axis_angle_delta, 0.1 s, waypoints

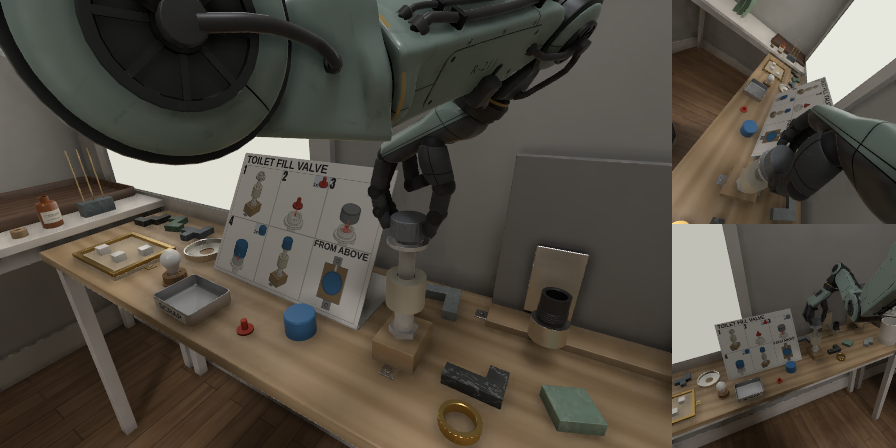R 678 14 236, 0 0 -100, -2 100 0, 43, tips 19 25 149, 31 88 150, 8 87 150, -13 51 68. Base. Camera 298 -230 416, 64 67 -38, 71 -70 -4

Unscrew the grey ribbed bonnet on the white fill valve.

position: -0.1 0.0 -0.1; rotation: 0.01 0.01 1.00 17.6; gripper: 3.0; thumb: 0.0 -0.1 0.0; index: 0.0 0.1 0.0; middle: 0.0 0.0 0.0; ring: 0.0 -0.1 0.1
base: -0.1 0.0 0.0
